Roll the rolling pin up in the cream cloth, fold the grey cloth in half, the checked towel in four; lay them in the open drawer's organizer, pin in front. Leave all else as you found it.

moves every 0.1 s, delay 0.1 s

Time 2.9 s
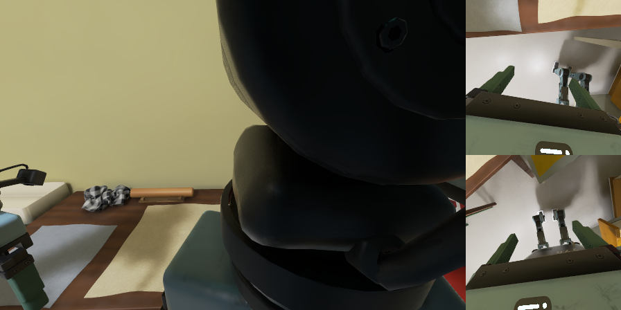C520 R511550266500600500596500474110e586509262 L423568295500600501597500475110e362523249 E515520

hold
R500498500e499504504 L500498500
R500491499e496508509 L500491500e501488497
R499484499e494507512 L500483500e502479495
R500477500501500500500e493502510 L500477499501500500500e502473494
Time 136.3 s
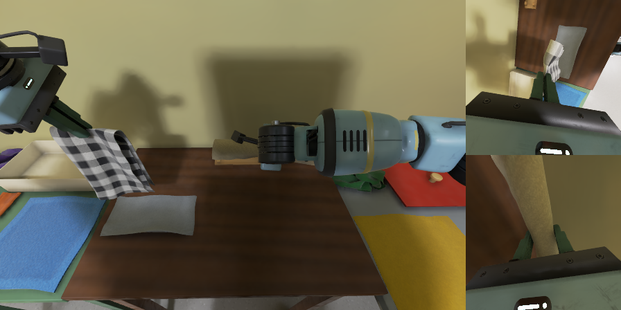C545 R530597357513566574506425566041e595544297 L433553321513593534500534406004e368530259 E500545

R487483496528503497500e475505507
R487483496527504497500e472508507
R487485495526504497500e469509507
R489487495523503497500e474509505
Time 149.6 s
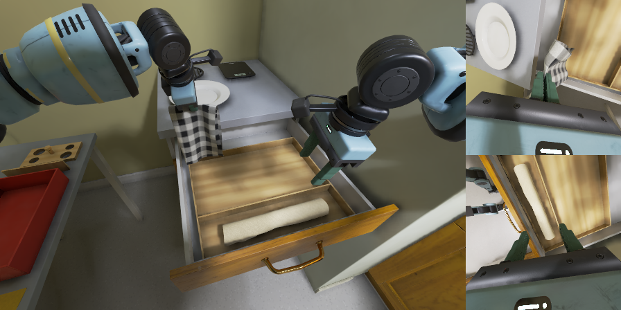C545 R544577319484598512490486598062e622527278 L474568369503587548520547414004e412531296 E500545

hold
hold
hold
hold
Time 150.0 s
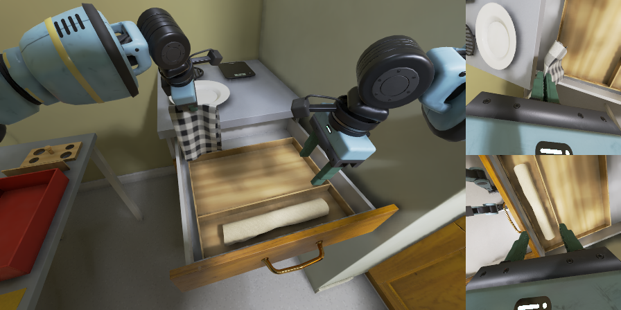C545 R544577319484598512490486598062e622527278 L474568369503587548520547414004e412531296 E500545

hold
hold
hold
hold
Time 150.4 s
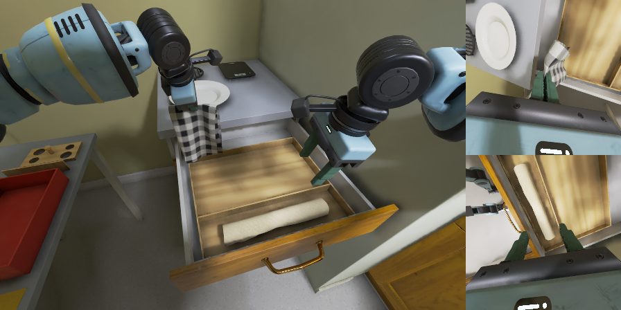C545 R544577319484598512490486598062e622527278 L474568369503587548520547414004e412531296 E500545

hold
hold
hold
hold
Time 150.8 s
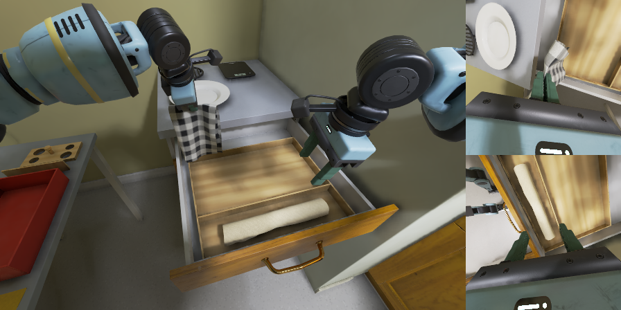C545 R544577319484598512490486598062e622527278 L474568369503587548520547414004e412531296 E500545

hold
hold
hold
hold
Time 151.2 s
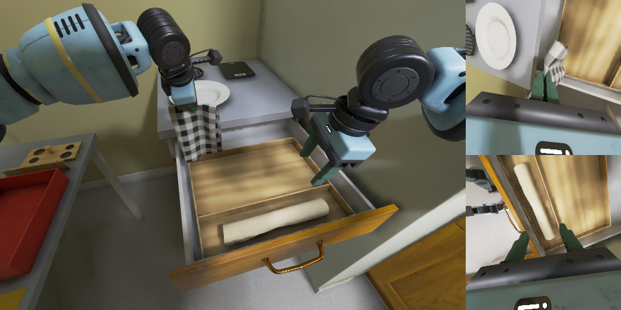C545 R544577319484598512490486598062e622527278 L474568369503587548520547414004e412531296 E500545

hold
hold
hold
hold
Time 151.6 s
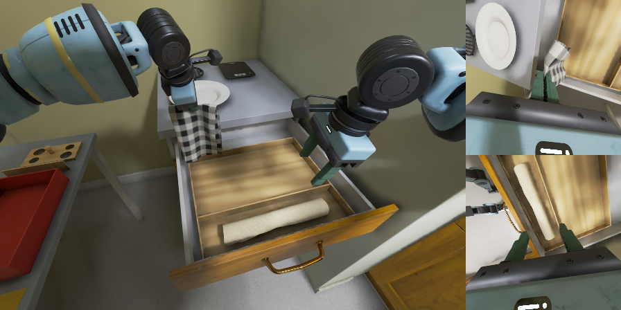C545 R544577319484598512490486598062e622527278 L474568369503587548520547414004e412531296 E500545

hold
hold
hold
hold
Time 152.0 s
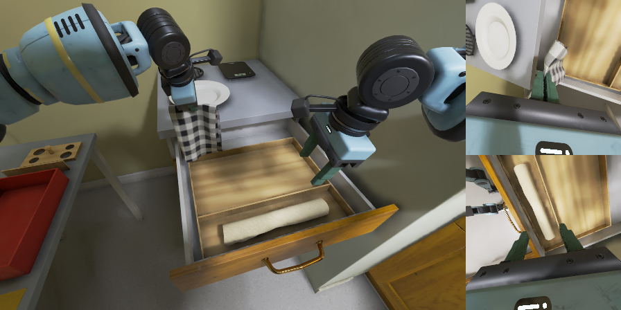C545 R544577319484598512490486598062e622527278 L474568369503587548520547414004e412531296 E500545

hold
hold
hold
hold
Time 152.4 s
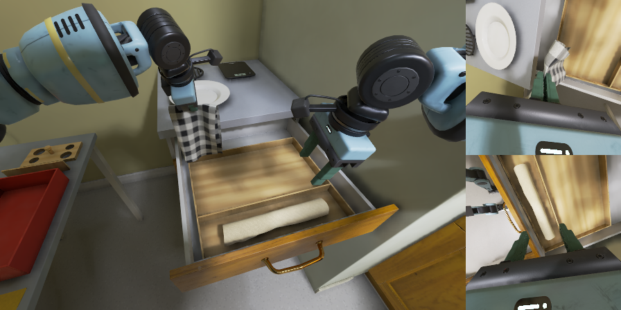C545 R544577319484598512490486598062e622527278 L474568369503587548520547414004e412531296 E500545

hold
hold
L502506505501499501500
L505513510
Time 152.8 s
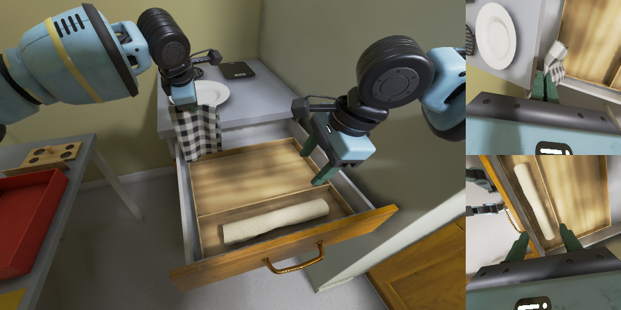C545 R544577319484598512490486598062e622527278 L474568369503587548520547414004e412531296 E500545

L509524518502498502500
L511531524503497502500
L513537524503496502500
L513538519503497502500e526517507
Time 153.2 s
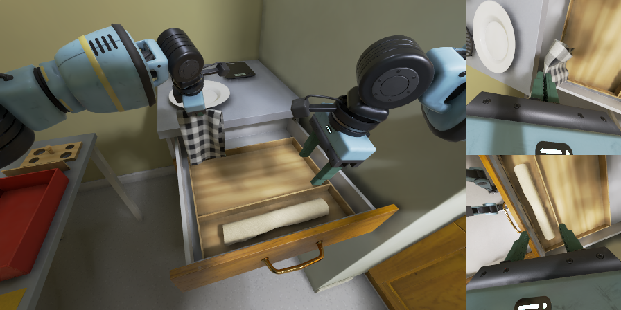C545 R544577319484598512490486598062e622527278 L477577376500586550521549416004e420536298 E500545

L513539505502498502500e517516504
L511539491500498501500e508516502
L510540477497498500500
L509539469496499500500
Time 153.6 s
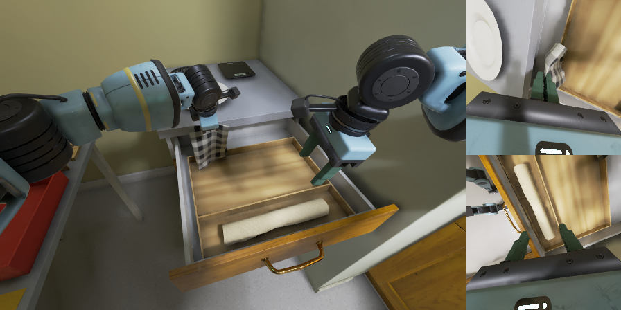C545 R544577319484598512490486598062e622527278 L483594379495585552523551417004e427543300 E500545

L509539465494499501500
L510538464493499501500
L511538463492499501500
L510537463492499501500e503515499
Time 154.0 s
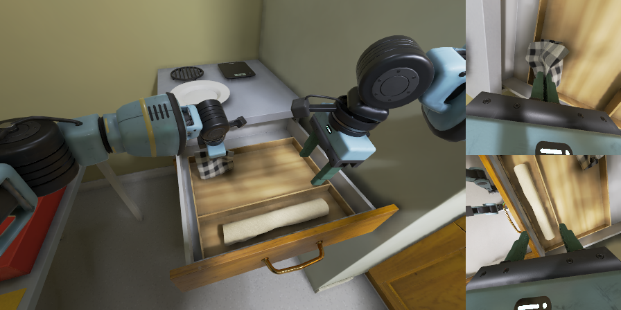C545 R544577319484598512490486598062e622527278 L487611365494589545525545414004e426551300 E500545

L510535465493499501500e504514499
L509533467494499500500e504515498
L508528470495499500500
L507522474496499500500
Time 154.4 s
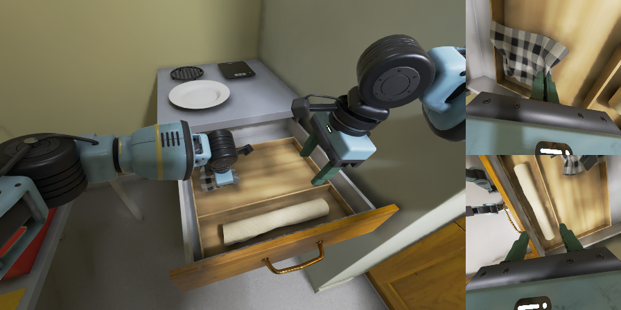C545 R544577319484598512490486598062e622527278 L491626350492593535526536410004e428558299 E500545

L506520478496500500500
L506516481497500500500
L504511486
L502507491
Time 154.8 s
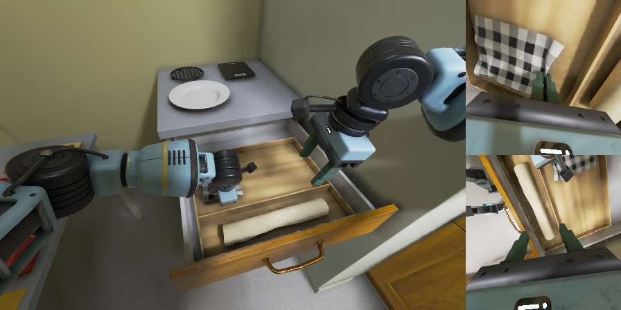C545 R544577319484598512490486598062e622527278 L494635341492595530526531409004e429563298 E500545

L501505495
hold
hold
hold
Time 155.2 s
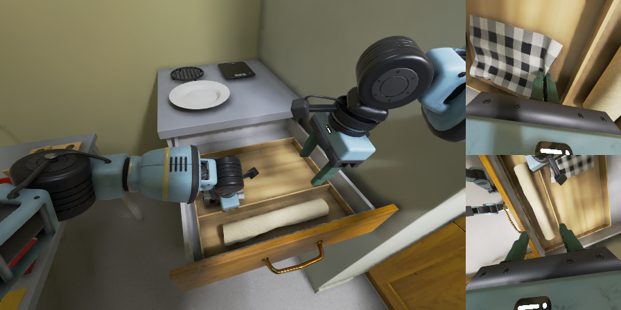C545 R544577319484598512490486598062e622527278 L495636339492595531527532409004e429564298 E500545

R500500500500500500480 L500502499498500501524
L500502498
L500501497
L500497497
L501492496
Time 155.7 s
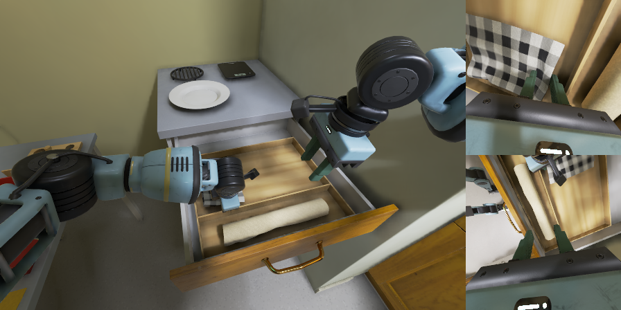C545 R544577319484598512490486598042e622527278 L495637337491595529526531409028e429564298 E500545

L501486495
R499500501 L501474494
R497501501 L499464494500501500500e490478503
R492502502500502499500 L491460496499503499500e484475502
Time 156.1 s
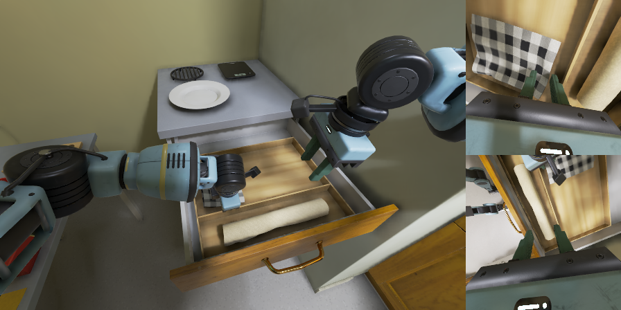C545 R544577319484598512490486598042e622527278 L495630335491595529526531409028e428561298 E500545

R485503505499504499500 L482461499498505499500e475476499
R476504507499505499500 L471465503496508499500
R470505508499505499500 L463470506495510498500
R468505509500506499500e471494519 L459471508495510498500
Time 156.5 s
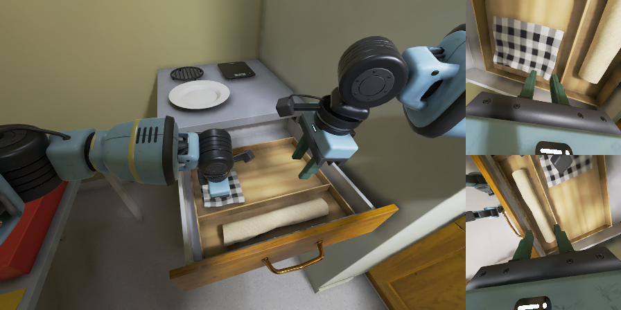C545 R538578321486598512494487599042e616526283 L488614334495596527520528406028e418551298 E500545

R468506510500507499500 L458471508495510498500
R469506510499507499500 L459471508495510498500
R469507509499506499500 L459472508495510498500
R468506509499506499500 L459472508495511498500
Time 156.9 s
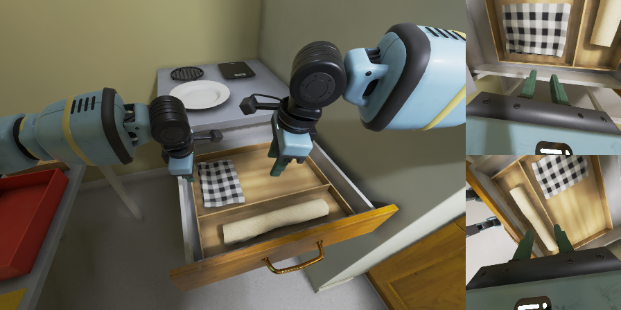C545 R524580325489599512503488599042e602525291 L470601337502598521506520402028e401545292 E500545

R468506509499506499500 L458472508495511498500
R469505509500506499500e467498510 L460472507496510498500e478487484
R472505508500506499500 L464475506496509498500
R479503506500504499500 L473481505497507499500
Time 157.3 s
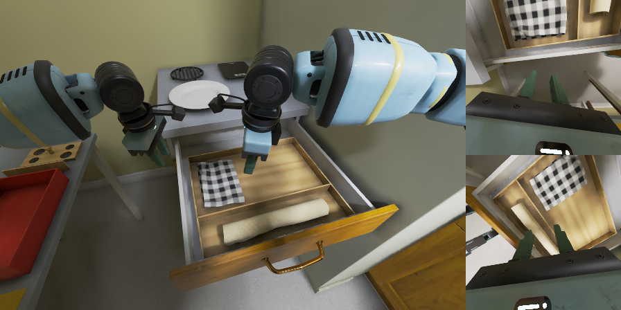C545 R511583329492599512512489599042e588525297 L453589340508599513491514401028e389540284 E500545

R487503504500503500500 L482488504498505500500
R494501502 L491493502499502500500
hold
R500500500
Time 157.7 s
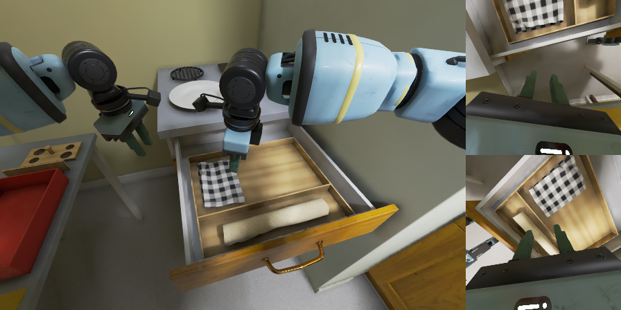C545 R504584331493599512517490598042e580526298 L444583342510599509483511402028e386538281 E500545

hold
hold
B500501503
B499502508
B498504514
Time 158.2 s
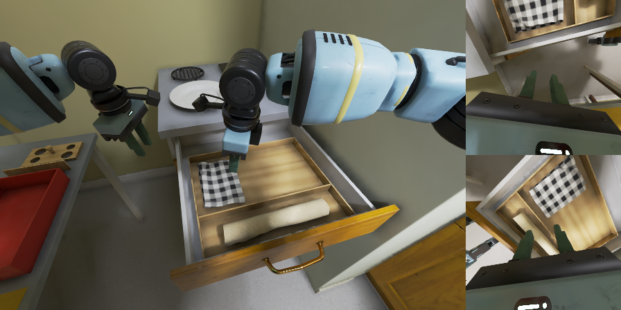C545 R504584331493599512517489598042e581526298 L444583342510599509483511402028e386538282 E500545

B498506519
B498507524
B497508529
B496510535
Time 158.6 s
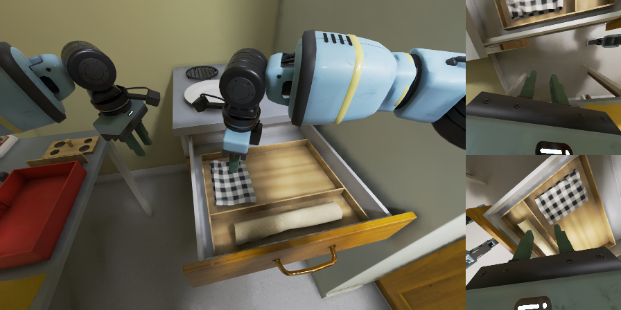C545 R504584331493599512517489598042e582526298 L444583342510599509483511402028e387538283 E500545

B495511540
B495512545
B494514550
B494515554
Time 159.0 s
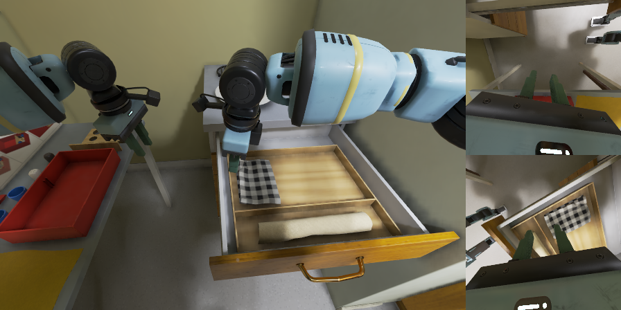C545 R504584331493599512517489598042e583526297 L444583342510599509484511402028e388538284 E500545

B493516558
B493517562
B492519566
B492519570
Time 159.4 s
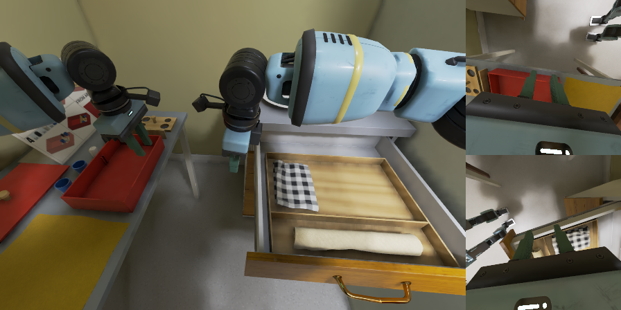C545 R504584331493599512517489598042e584526297 L444583342510599509484511402028e389538285 E500545

B491520573
B491521576
B490522579
B490522581
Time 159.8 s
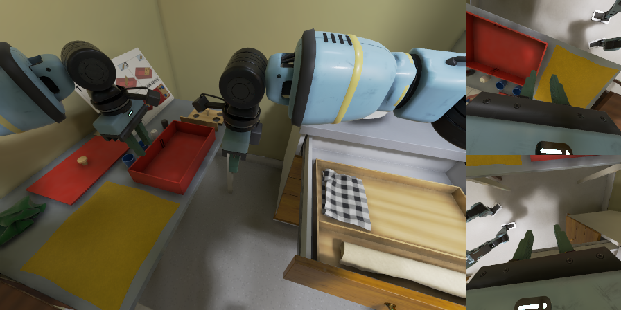C545 R504584331493599512517489598042e584526296 L444583342510599509483511402028e390538285 E500545

B490523582
B490523584
B489523586
B489523587
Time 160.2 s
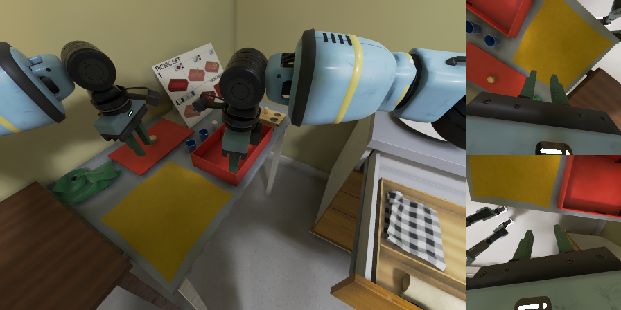C545 R504584331493599512517490598042e585526296 L444583342510599509483511402028e390538285 E500545

R500500499500500500500 B489524587
B489524586
B490524586
B490523586
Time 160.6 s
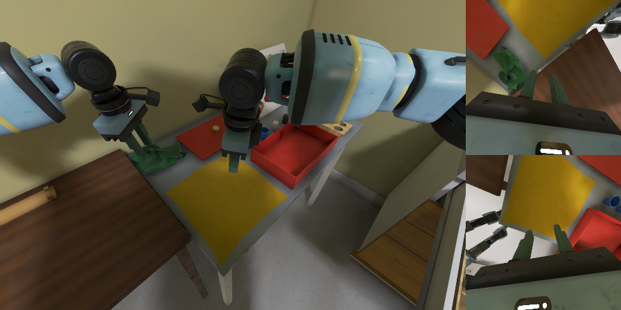C545 R504585331493599512517490598042e585526296 L444583342510599509483511402028e390538285 E500545

B489523585
B489523584
B490523582
B491522579
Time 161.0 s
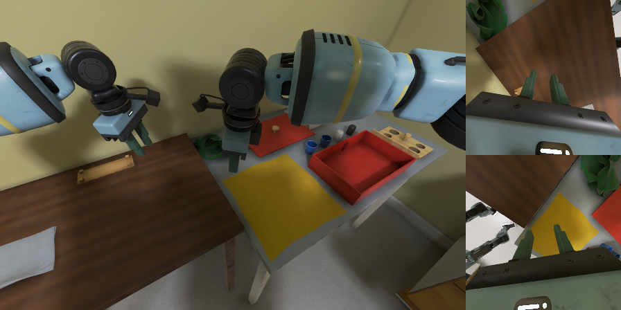C545 R504584331493599512517490598042e584526297 L444583342510599509483511402028e390538285 E500545

B491521577
B491520575
R501499499 B491520571
B492519568
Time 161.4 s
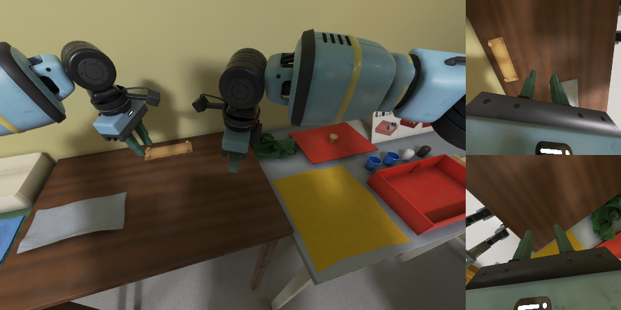C545 R504584331493599512517490598042e584526297 L444583342510599509483511402028e389538285 E500545

B492518565
B493517561
B494516557
B494514552
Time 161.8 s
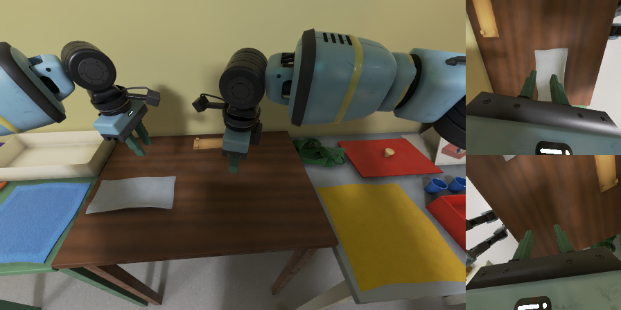C545 R504584331493599512517490598042e583526297 L444583342511599509483511402028e389538284 E500545

B494513548
B495512543
B496511538
B496509533
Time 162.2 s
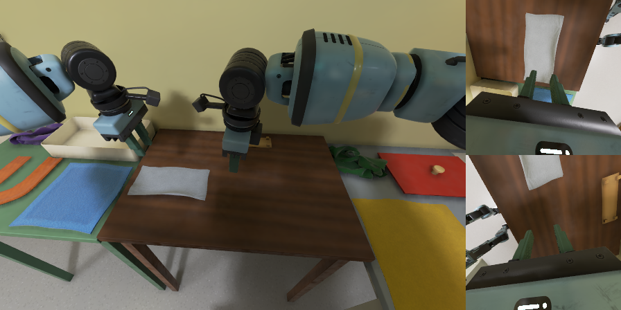C545 R504584331493599512517490598042e582526298 L444583342511599509483511402028e388538283 E500545

B497507528
B498506522
B498505516
B499503511
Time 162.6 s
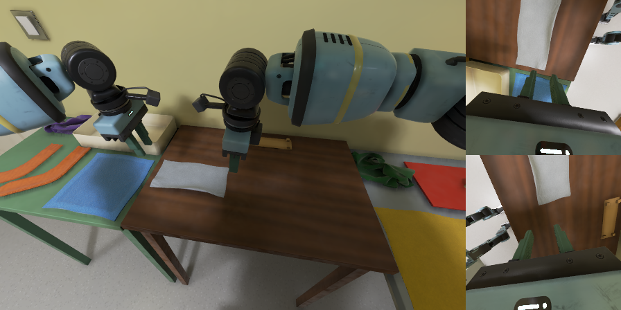C545 R504584331493599512517490598042e581526298 L444583342510599509483511402028e387538282 E500545

B500502506
hold
hold
hold
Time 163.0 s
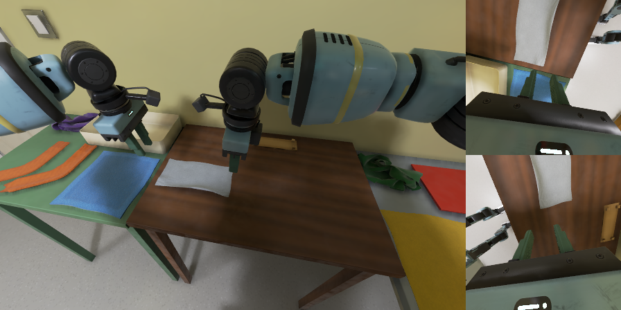C545 R504584331493599512517490598042e580526298 L444583342510599509483511402028e386538281 E500545

hold
R500501500 L500501500500500500514
R499508501 L499508501
R497518503499500499500 L499518502500500501500
R494532505499500498500 L498532503499500502500
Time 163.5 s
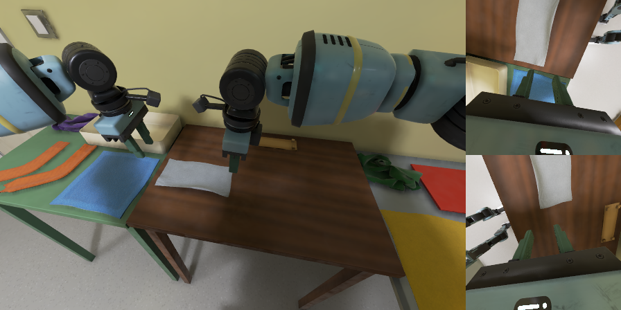C545 R504586331493599512517490598042e580527299 L444584342510599509483511402042e386539282 E500545

R492543506499500497500 L497543504499500503500
R491550507498501497500e481524505 L496551505499500504500
R490552507498501497500e478526504 L496553505500500504500
R490552507499500498500e478528503 L497552505500500503500
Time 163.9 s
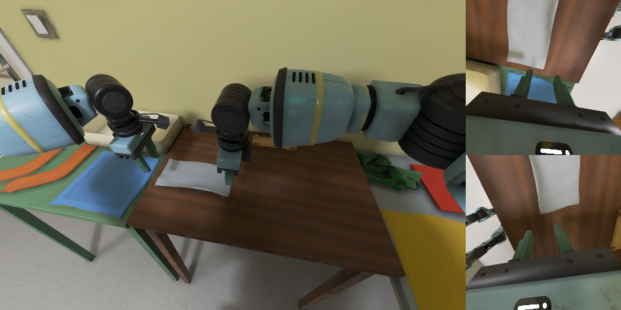C545 R501603333497600509517491598042e574536301 L443601344506600507483508402042e388546283 E500545

R492550506499500498500 L497550504500500503500
R494539505499500498500 L497540504500500502500e508514504
R496530503 L499530502500500501500
R498518501 L499517501
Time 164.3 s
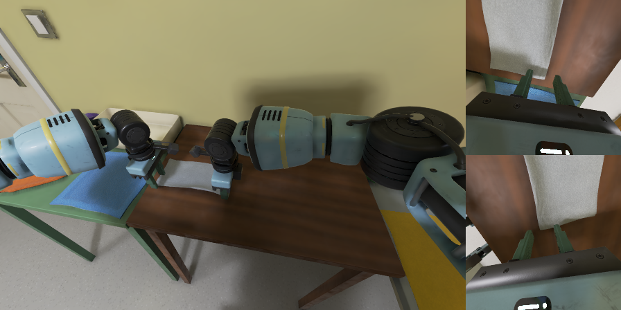C545 R497625336501600507517493598042e564549301 L441624346502600507483507402042e392555285 E500545

R500510500500501500500 L500510500
hold
hold
R500503502500500500495 L500504502500500500495
